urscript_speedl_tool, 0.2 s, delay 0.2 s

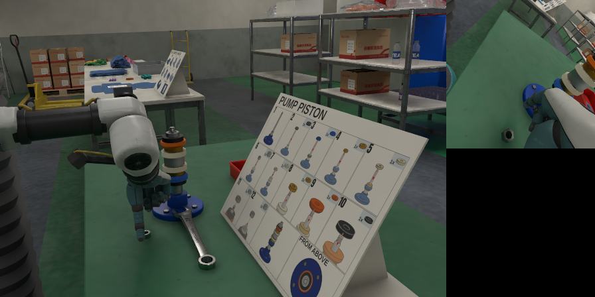R -171 370 754, 0 100 4, -5 -4 100, 71, tips 15 -12 123, 15 105 124, 6 44 74, -10 40 66, -22 39 60. Base. Camera 1209, -1 29 96, 100 4 0

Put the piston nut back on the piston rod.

speedl(in_tool([0.000, 0.001, 0.019, 0.00, 0.00, 0.00]), a=5)
rq_move(154)
set_thumb([0.001, 0.034, -0.033])
set_index([0.005, -0.047, -0.056])
set_middle([0.000, 0.000, 0.000])
set_ring([0.000, 0.000, 0.000])
set_little([0.000, 0.000, 0.000])
set_base([0.000, 0.000, 0.00])
